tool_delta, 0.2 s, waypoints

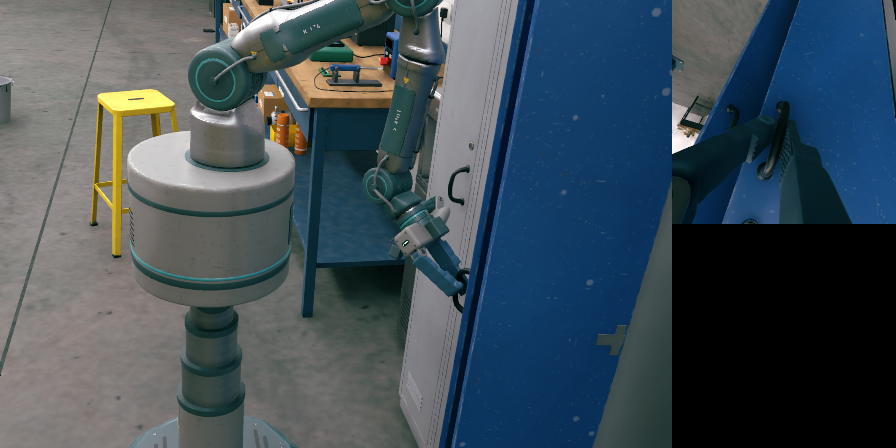R 291 678 1184, 60 59 -54, 66 1 75, 11. Camera 1583, 3 43 90, 100 -8 0

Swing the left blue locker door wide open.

R529522461503501504489
